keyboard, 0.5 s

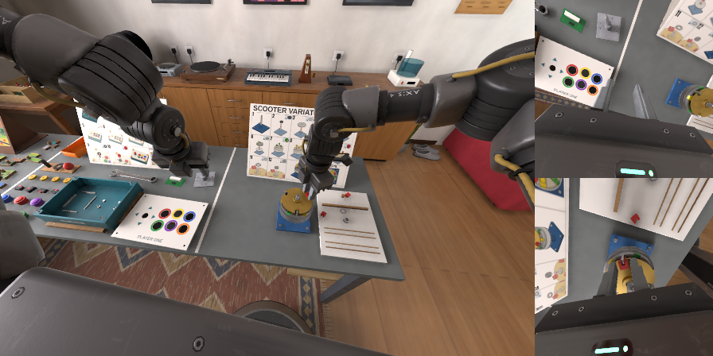R 135 465 350, 0 100 0, 37 0 -93, 23. L -194 359 342, -1 94 34, 100 0 1, 36. Base. Camera 592, 0 75 67, 100 0 0

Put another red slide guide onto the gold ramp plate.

R> d46 r9 s7 k6 q15 j10
